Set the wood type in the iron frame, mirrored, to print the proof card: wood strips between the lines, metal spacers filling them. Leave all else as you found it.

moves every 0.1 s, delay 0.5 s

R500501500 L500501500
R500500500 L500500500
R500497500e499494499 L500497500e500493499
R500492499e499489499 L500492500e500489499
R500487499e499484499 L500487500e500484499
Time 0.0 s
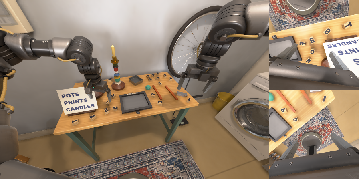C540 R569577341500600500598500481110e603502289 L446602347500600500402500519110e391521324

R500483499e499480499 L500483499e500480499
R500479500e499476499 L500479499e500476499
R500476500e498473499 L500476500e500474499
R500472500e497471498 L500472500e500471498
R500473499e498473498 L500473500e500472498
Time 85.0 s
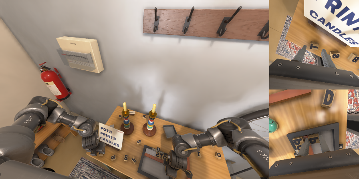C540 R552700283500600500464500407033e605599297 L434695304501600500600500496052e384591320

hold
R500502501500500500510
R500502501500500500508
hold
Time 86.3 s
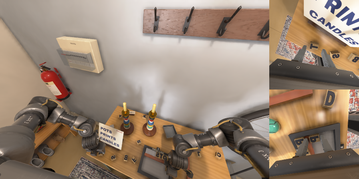C540 R552697284500600501463501407041e605597298 L434695304500600500600500496052e384591320

R452499542500527500500
R452499542500528500500
R454498540500527500500
R458500536501524500500
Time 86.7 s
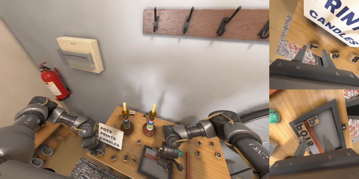C540 R537692297500600501439501421052e591595305 L434695304500600500600500496052e384591320

R465502531501519500500
R474506523501514500500
R483509516500509501500
R491511508501505501500
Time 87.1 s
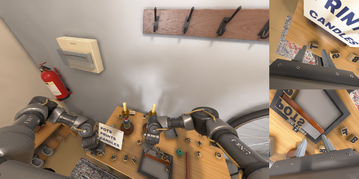C540 R518691313501600500414501449052e572596309 L434695304500600500600500496052e384591320

R496510504
R499507501
R500504501500500500500
R500502500
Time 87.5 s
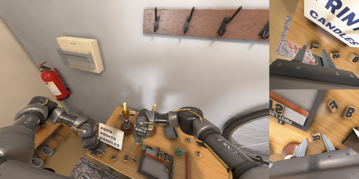C540 R507693323501600500405501469052e559597309 L435695304501600500600499496052e384591320

hold
hold
hold
R500507500
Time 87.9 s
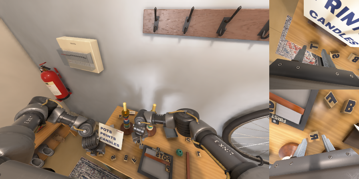C540 R506695324500600501404501471052e557599308 L434695304500600500600500496052e384591320

R500513500
R500516499499499500500
R500516500
R499512500
R500508500
R500504500
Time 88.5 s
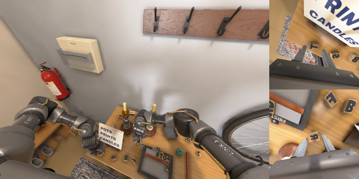C540 R506697324500600501404500471052e556600308 L434695304500600500600500496052e384591320

hold
hold
R500502500500500500460
R500502500500500500460
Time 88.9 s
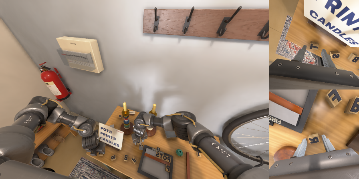C540 R506702324500600500405500470052e554602306 L434695304500600500600500496052e384591320

R500501500500500500460
R500501500500500500466
hold
hold
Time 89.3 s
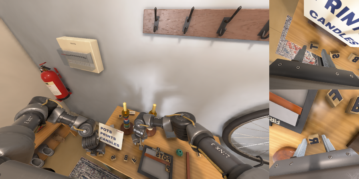C540 R506702324500600500405500470046e554602306 L434695304500600500600500496052e384591320

hold
hold
R501492500500501500500
R502483498500503500500
R508478490500512500500
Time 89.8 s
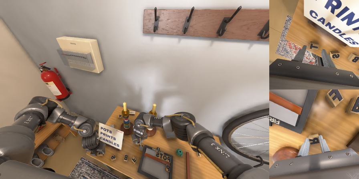C540 R506702324500600500405500470033e554602306 L434695304500600500600500496052e384591320

R514478481500523500500e528494504
R521482474500533500500e533494503
R524487470500538500500e531493502
R525492468500540500500e529493501
R524496468500541500500e525492501
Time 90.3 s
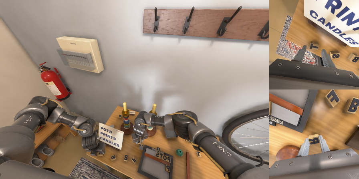C540 R507697323500600500403500476033e558600307 L435695304501600500600499496052e384591320

R525498468499541500500e523494500
R524499469499541500500e521493500
R524501473499543500500e522497497
R525503476500544500500e524503493
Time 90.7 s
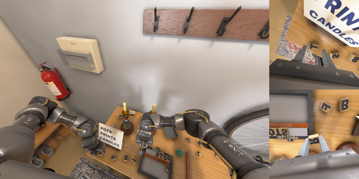C540 R515691312500600501403500524033e571599308 L434695304500600500600500496052e384591320

R526505478500544500500e527508489
R526505480500543500500e524501492
R526506481500543500500e524499492
R526508482499542500500e525503489
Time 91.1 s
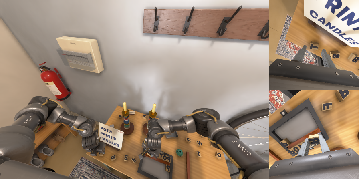C540 R525690300500600500431500573033e580597307 L434695304501600500600499496052e384591320

R523510483499537500500
R519512486500531500500
R514513490500522500500
R510514493500515500500
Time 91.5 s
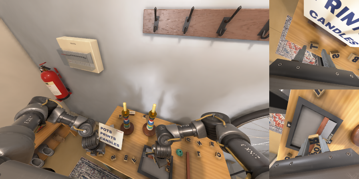C540 R535691291500600501484499599033e590599303 L434695304500600500600500496052e384591320

R506512496500508500500
R503510498500504500500
R501507500500502500500
hold
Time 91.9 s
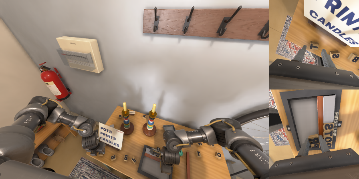C540 R543695286500600500528500596033e599603297 L434695304500600500600500496052e384591320

hold
hold
R501502501
R502504502
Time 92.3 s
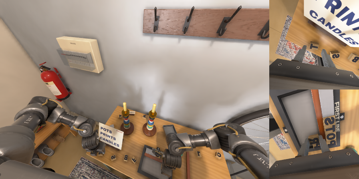C540 R545699285500600500536500593033e601606294 L434695304500600500600500496052e384591320

R503506502
R503506502
R504504502
R503503501
hold
R501503500
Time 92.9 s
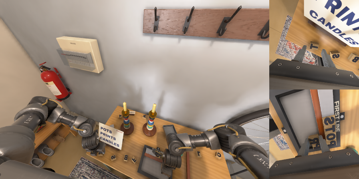C540 R546700285500600500536500593033e602606294 L434695304500600500600500496052e384591320

hold
hold
R501502500500500500510
R501502500500500500508
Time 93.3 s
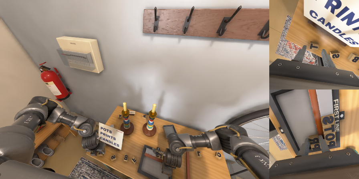C540 R547701286500600500536500593033e603607293 L434695304500600500600500496052e384591320

hold
hold
hold
R501494500
R503486499499501500500
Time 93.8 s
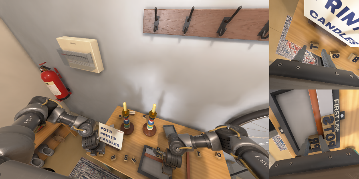C540 R547701285500600500536500593041e603607293 L434695304501600500600499496052e384591320

R514481491499505500500
R527483481500510500511e528485491
R542488471500515500500e543487477
R551494465500519500500e553488464
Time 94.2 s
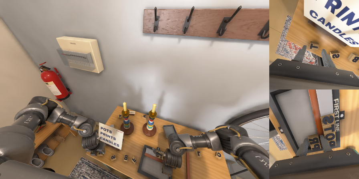C540 R547700286500600500536500593041e603606293 L434695304500600500600500496052e384591320

R555498462500521500500 L501501499
R555498462500522500500
R554499462500522500500
R555499462500522500500
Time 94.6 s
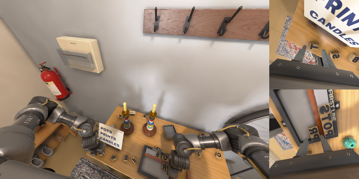C540 R557693279500600500547500588041e614602289 L435695304501600500600499496052e384591320

R555499462500523500500
R554499462500522500500
R554499462500522500500e529461429
R555499463500521500500
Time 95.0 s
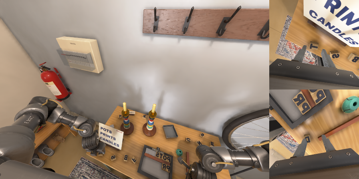C540 R578692265500600500571500571052e636597267 L434695304500600500600500496052e384591320

R549500468500519500500
R543502471500516500500
R532506478500512500500
R524509484500509500500
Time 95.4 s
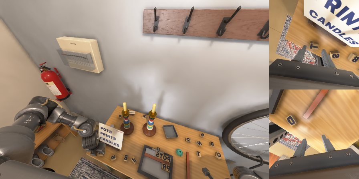C540 R600691250500600499589500546052e651585237 L434695304500600500600500496052e384591320

R514510491500505500500
R508509495
R502507497500501500500
R500505499
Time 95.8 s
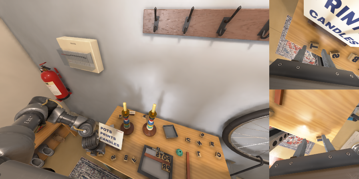C540 R618691238500600499597500524052e655574220 L434695304501600500600499496052e384591320

hold
hold
hold
R500507500
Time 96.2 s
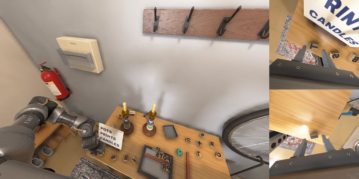C540 R622694235500600499598500520052e655574218 L434695304500600500600500496052e384591320

R500513500
R500517500
R500516500501499500500
R500513500
R500509500
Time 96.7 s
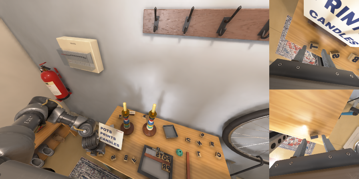C540 R622695235500600499598500520052e655575218 L434695304500600500600500496052e384591320

hold
hold
hold
R500501500500500499460
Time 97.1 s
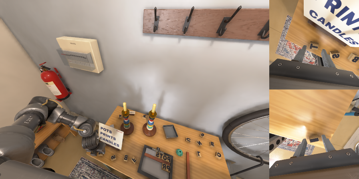C540 R621701235500600500598500520052e654579221 L434695304500600500600500496052e384591320

R500501500500500499460
R499501500500500500460
R500501500500500500464
hold
hold
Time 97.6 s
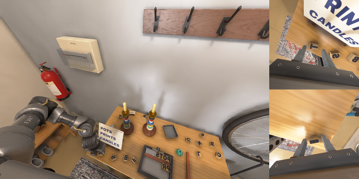C540 R622702235500600500598500520051e654580221 L434695304500600500600500496052e384591320

hold
hold
R499491500500500501500
R495481501
R479473506500498501500
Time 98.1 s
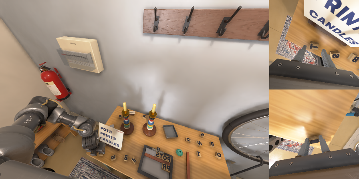C540 R622702236501600500598499520033e654580222 L434695304500600500600500496052e384591320

R461473512499495500500
R445477519499492500500e497513530
R436484523500489500500e491527550
R433490526500487500500
R432493527500486501500
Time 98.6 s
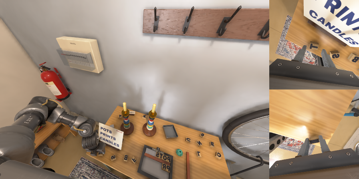C540 R618696236499600500598500521033e655576219 L434695304500600500600500496052e384591320

R434493529500485501500
R436493530500483500500e429531619
R439493533500481499500e413518617
R440494535499479499500
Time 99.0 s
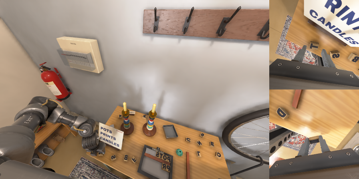C540 R595688244500600500594500534033e651586237 L434695304500600500600500496052e384591320

R442495536499479499500e411490580
R445497537500477499500e421482562
R451503540500475499500e440483541
R457510542500474500500e461491522
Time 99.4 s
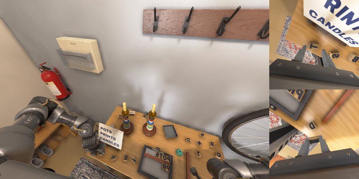C540 R568684256498600501583501555033e626599278 L434695304500600500600500496052e383591320

R471521540500477501500
R486529535501481501500
R498531525501487501500
R503529515501492501500
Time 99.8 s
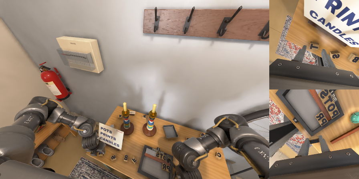C540 R547683271500600500562500578033e597596303 L435695304501600500600499496052e384591320

R504522507500496501500
R503516502
R501509501
R500505500
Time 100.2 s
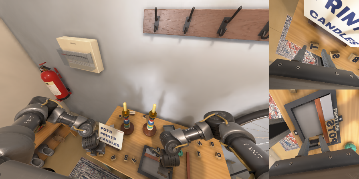C540 R539692285500600499539501592033e592598303 L434695304501600500600499496052e384591320

hold
hold
hold
R501502500
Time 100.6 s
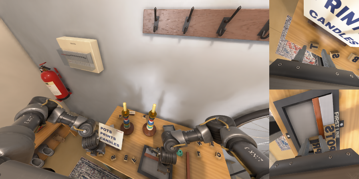C540 R540699287499600499535501594033e594602301 L434695304500600500600500496052e384591320

R503504500501499500500
R505505500
R505504500
R504503501
R502503501
R501504500
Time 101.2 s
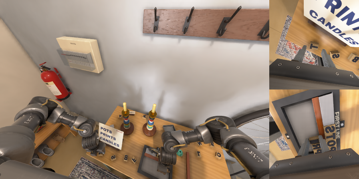C540 R540699287499600499535501594033e594602300 L434695304500600500600500496052e384591320

hold
hold
R501501500
hold
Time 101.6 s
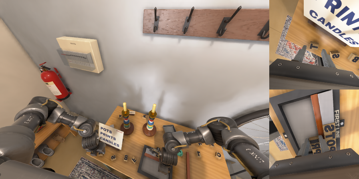C540 R541700288499600500535500594033e595602300 L434695304500600500600500496052e384591320

hold
hold
R500501500500500500510
R500502500500500500508
hold
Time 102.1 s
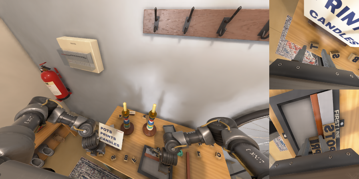C540 R541701288499600500535500594033e595602299 L434695304500600500600500496052e384591320

R500501500
R500499500
R501493500
R504487501500499500500
R517483507500496500500
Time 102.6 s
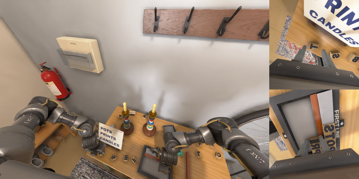C540 R541701288499600500535500594041e595603299 L434695304500600500600500496052e384591320

R533484513499493499511
R549488520499490499500
R559494523500487500500e548469485
R563498525500486500500
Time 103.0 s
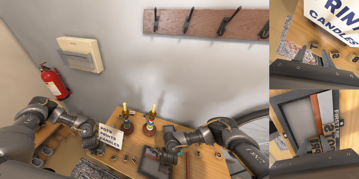C540 R542699288499600500535500594041e596601300 L434695304500600500600500496052e384591320

R564499525500486500500
R564499525500486500500
R563499526500485500500
R563499526500485500500
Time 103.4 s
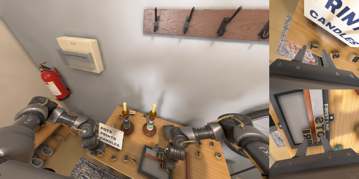C540 R556693294500600499524501597052e611591297 L435695304501600500600499496052e384591320

R563499526500485500500e523486480
R564499526500485500500
R562500525500486500500
R555501523501488499500e509496490
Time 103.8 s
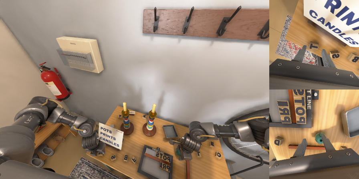C540 R581692304500600499505501600052e627582288 L434695304500600500600500496052e384591320

R547503519501490499500e505501493
R535506514500492499500
R525509509500495500500
R513510505500497500500
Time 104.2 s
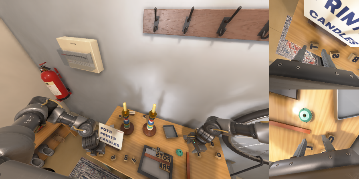C540 R606691314500600499485501599052e634578282 L434695304500600500600500496052e384591320

R506510503
R502507501
R501504500
hold
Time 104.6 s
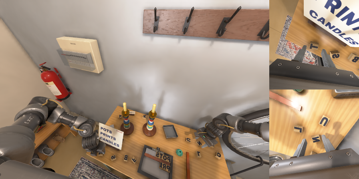C540 R623693321500600499472501596052e634580281 L434695304500600500600500496052e384592320

hold
R500507500501499500500
R499513500501498500500
R499517500
